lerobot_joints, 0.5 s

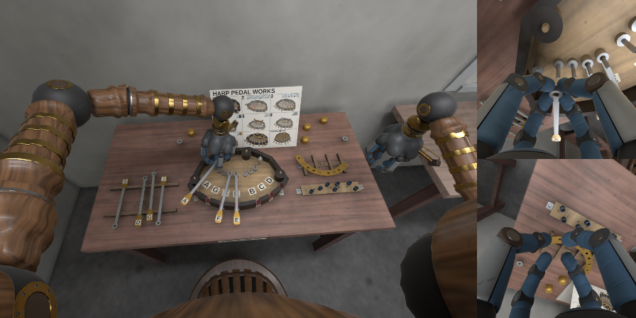R joints 96 52 -85 112 55 -107 -64, 494 -574 222, 0 0 -100, 31 95 0, 28, tips 0 -24 179, 24 0 179, 0 24 179, -24 0 179. L joints 21 78 -113 92 -98 78 -9, 594 47 130, -14 15 -98, 11 -98 -16, 14, tips 0 15 177, 16 -1 177, 0 -19 178, -18 -1 178. Torso joints 525. Base. Head -4 58. Camera 106 -9 935, 52 -4 -85, -8 -100 0
{"right_j1.pos": 95.7, "right_j2.pos": 51.9, "right_j3.pos": -85.0, "right_j4.pos": 111.6, "right_j5.pos": 54.6, "right_j6.pos": -106.7, "right_j7.pos": -63.6, "right_grip.pos": 15, "right_thumb_x.pos": 0.0, "right_thumb_y.pos": -24.0, "right_thumb_z.pos": 178.7, "right_index_x.pos": 24.0, "right_index_y.pos": -0.2, "right_index_z.pos": 178.5, "right_middle_x.pos": 0.0, "right_middle_y.pos": 24.0, "right_middle_z.pos": 178.5, "right_ring_x.pos": -24.0, "right_ring_y.pos": -0.2, "right_ring_z.pos": 178.5, "left_j1.pos": 21.5, "left_j2.pos": 78.1, "left_j3.pos": -113.4, "left_j4.pos": 92.1, "left_j5.pos": -98.0, "left_j6.pos": 77.9, "left_j7.pos": -9.1, "left_grip.pos": 7, "left_thumb_x.pos": 0.0, "left_thumb_y.pos": 15.2, "left_thumb_z.pos": 176.8, "left_index_x.pos": 16.2, "left_index_y.pos": -0.8, "left_index_z.pos": 176.7, "left_middle_x.pos": 0.4, "left_middle_y.pos": -18.6, "left_middle_z.pos": 178.4, "left_ring_x.pos": -17.5, "left_ring_y.pos": -0.8, "left_ring_z.pos": 178.0, "t1.pos": 525.5, "forward.pos": 0.0, "left.pos": 0.0, "turn_left.pos": 0.0, "pan.pos": -4.4, "tilt.pos": 58.1}

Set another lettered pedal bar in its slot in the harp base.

{"right_j1.pos": 95.8, "right_j2.pos": 51.9, "right_j3.pos": -84.9, "right_j4.pos": 111.6, "right_j5.pos": 54.6, "right_j6.pos": -106.7, "right_j7.pos": -63.6, "right_grip.pos": 15, "right_thumb_x.pos": 0.0, "right_thumb_y.pos": -23.9, "right_thumb_z.pos": 178.7, "right_index_x.pos": 24.4, "right_index_y.pos": -0.4, "right_index_z.pos": 178.9, "right_middle_x.pos": 0.0, "right_middle_y.pos": 24.6, "right_middle_z.pos": 179.0, "right_ring_x.pos": -24.4, "right_ring_y.pos": -0.4, "right_ring_z.pos": 178.9, "left_j1.pos": 19.8, "left_j2.pos": 76.9, "left_j3.pos": -114.0, "left_j4.pos": 89.3, "left_j5.pos": -98.3, "left_j6.pos": 77.0, "left_j7.pos": -13.8, "left_grip.pos": 0, "left_thumb_x.pos": -1.0, "left_thumb_y.pos": -3.9, "left_thumb_z.pos": 164.8, "left_index_x.pos": -14.0, "left_index_y.pos": 3.9, "left_index_z.pos": 156.5, "left_middle_x.pos": -1.9, "left_middle_y.pos": 22.4, "left_middle_z.pos": 145.4, "left_ring_x.pos": 21.3, "left_ring_y.pos": -4.4, "left_ring_z.pos": 147.1, "t1.pos": 525.6, "forward.pos": 0.0, "left.pos": 0.0, "turn_left.pos": 0.0, "pan.pos": -4.4, "tilt.pos": 58.1}
